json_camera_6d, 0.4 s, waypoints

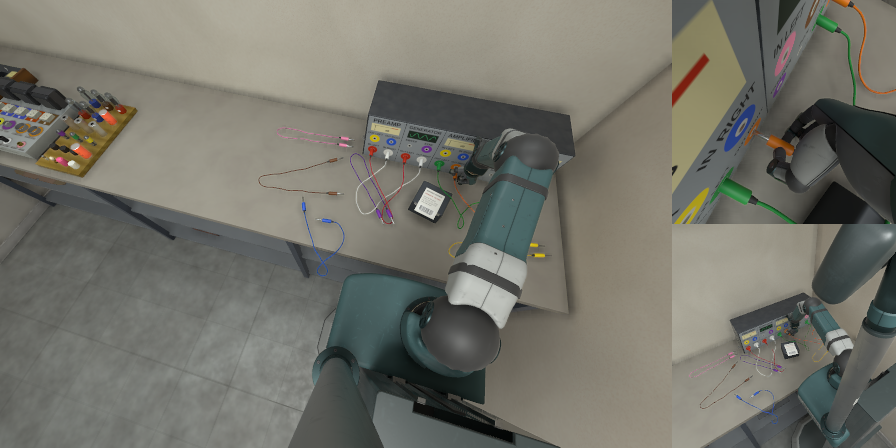R 479 -192 1039, -44 -9 89, 78 46 43, 2, tips 21 35 106, 19 58 107, 7 45 63. Base. Camera 1756, 0 -41 -91
{"arm": {"position": [0.479, -0.192, 1.039], "rotation": [0.448, -0.884, 0.135, 0.777, 0.459, 0.431], "gripper": 0.002, "thumb": [0.021, 0.035, 0.106], "index": [0.019, 0.058, 0.107], "middle": [0.007, 0.045, 0.063]}, "base": [0.000, 0.000, 0.000]}

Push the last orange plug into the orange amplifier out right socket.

{"arm": {"position": [0.481, -0.204, 1.042], "rotation": [0.425, -0.902, 0.078, 0.798, 0.414, 0.438], "gripper": 0.000, "thumb": [0.021, 0.053, 0.095], "index": [0.023, 0.040, 0.095], "middle": [0.007, 0.045, 0.063]}, "base": [0.000, 0.000, 0.000]}
